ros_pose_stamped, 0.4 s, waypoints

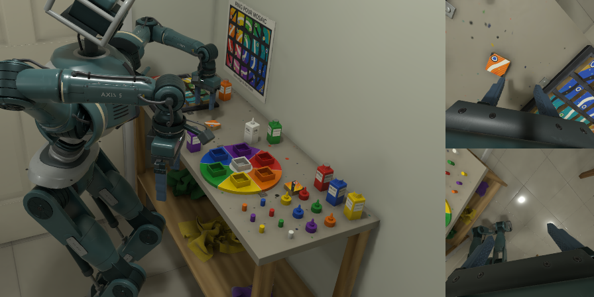R 361 -411 300, 0 0 -100, 0 -100 0, 110. L 299 409 76, -1 1 -100, -87 50 1, 60. Base. Camera 566 -1245 923, -9 84 -53, 99 15 7
right_pose: {position: {x: 0.3610, y: -0.4110, z: 0.3004}, orientation: {x: 1.000, y: 0.000, z: 0.000, w: 0.000}}
right_gripper: {position: 0.1100}
left_pose: {position: {x: 0.2993, y: 0.4090, z: 0.0761}, orientation: {x: 0.501, y: -0.866, z: -0.004, w: 0.002}}
left_gripper: {position: 0.0600}
base: {forward: 0.0000, left: 0.0000, turn_left: 0.000}

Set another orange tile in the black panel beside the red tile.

right_pose: {position: {x: 0.3609, y: -0.4110, z: 0.3005}, orientation: {x: 1.000, y: 0.000, z: 0.000, w: 0.000}}
left_pose: {position: {x: 0.3442, y: 0.3683, z: 0.0583}, orientation: {x: 0.380, y: -0.925, z: -0.001, w: 0.001}}
base: {forward: 0.0000, left: -0.0001, turn_left: 0.000}
